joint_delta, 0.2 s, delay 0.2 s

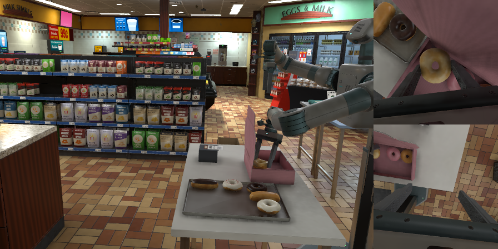R joints 108 64 -79 123 -68 108 -117, 447 -345 414, 0 0 -100, 0 -100 0, 128. L joints 72 19 -96 113 58 -100 137, 525 64 84, 23 21 -95, 67 -74 0, 80. Torso joints 776. Base. Camera 830 1578 630, 5 -97 -23, -100 -6 2

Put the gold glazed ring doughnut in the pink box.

R499501500501499499500500 L457495464458442545491499 T501 B500500500
